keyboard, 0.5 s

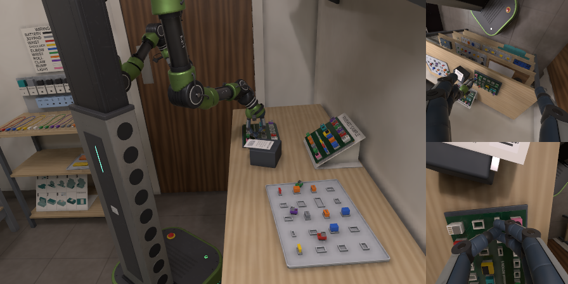R 144 622 1303, 0 100 0, -100 0 9, 0, tips 0 -1 142, 12 3 145, -12 2 145. L -220 361 1571, 36 88 -31, -6 36 93, 126, tips 0 75 145, 12 -74 147, -12 -74 147. Base. Camera 679, -4 44 90, 99 10 0

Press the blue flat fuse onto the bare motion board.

R> a3 f10
